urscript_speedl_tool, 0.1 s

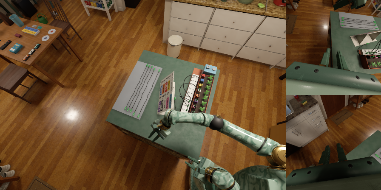R -18 877 104, -56 68 -47, -65 0 76, 23. L 190 876 -23, -57 70 42, 59 0 81, 23. Base. Camera 2093, -8 90 42, 100 9 0

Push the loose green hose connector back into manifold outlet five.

speedl(in_tool([-0.062, 0.002, -0.012, -0.04, -0.32, -0.18]), a=5) # right
rq_move(203) # right
speedl(in_tool([0.000, 0.000, 0.000, 0.00, 0.00, 0.00]), a=5) # left
rq_move(203) # left
set_base([0.000, 0.000, 0.00])
